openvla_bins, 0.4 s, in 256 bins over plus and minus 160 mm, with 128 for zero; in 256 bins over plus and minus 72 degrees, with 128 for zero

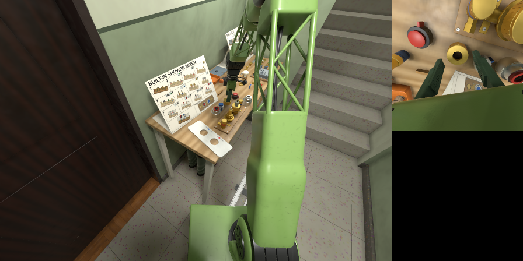R 211 -218 977, 0 66 75, -9 75 -66, 64. Camera 641, 0 -66 -76

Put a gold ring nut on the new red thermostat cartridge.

128 134 135 128 128 128 156
